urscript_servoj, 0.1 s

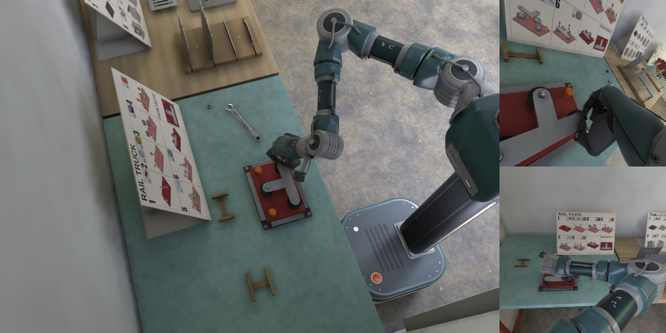R joints 79 56 -100 123 41 -96 119, 476 -221 52, 0 0 -100, 67 -74 0, 1, tips 18 34 105, 19 57 107, 6 44 71, -10 40 63, -21 39 57. Torso joints 724. Base. Camera 730 291 1245, -12 -40 -91, -96 29 0
servoj([1.3786, 0.9715, -1.7400, 2.1413, 0.7233, -1.6686, 2.0794])
rq_move(252)
set_thumb([0.018, 0.034, 0.105])
set_index([0.019, 0.057, 0.107])
set_middle([0.006, 0.044, 0.071])
set_ring([-0.010, 0.040, 0.063])
set_little([-0.021, 0.039, 0.057])
set_torso([0.724])
set_base([0.000, 0.000, 0.0000])

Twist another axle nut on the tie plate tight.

servoj([1.3278, 0.8538, -1.6486, 2.0218, 0.8860, -1.9038, 2.4135])
rq_move(255)
set_thumb([0.019, 0.041, 0.103])
set_index([0.020, 0.050, 0.103])
set_middle([0.006, 0.044, 0.068])
set_ring([-0.010, 0.040, 0.060])
set_little([-0.021, 0.039, 0.055])
set_base([0.000, 0.000, 0.0001])
